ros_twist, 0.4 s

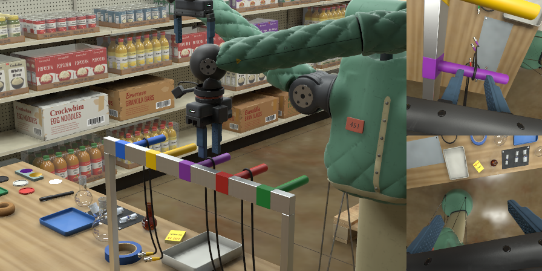R 493 -416 1436, 0 0 -100, 0 -100 0, 110. L 836 -85 1252, 0 0 -100, -100 7 0, 36. Camera 2023 867 1752, -74 -61 -29, -63 78 0

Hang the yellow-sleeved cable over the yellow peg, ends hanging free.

right_twist: {linear: {x: -0.001, y: 0.000, z: 0.000}, angular: {x: 0.00, y: 0.00, z: 0.00}}
right_gripper: {position: 0.110}
left_twist: {linear: {x: -0.015, y: -0.157, z: 0.076}, angular: {x: 0.00, y: 0.00, z: 0.00}}
left_gripper: {position: 0.036}
